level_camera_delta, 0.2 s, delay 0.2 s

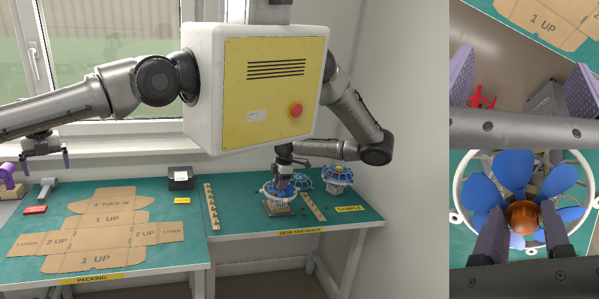R 256 652 1103, 0 100 0, 18 0 -98, 36. L -524 440 813, 0 100 0, 87 0 49, 94. Base. Camera 1540, 1 41 91, 100 -3 0

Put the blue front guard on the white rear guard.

R518460543500489500479 L500500500 B500500500
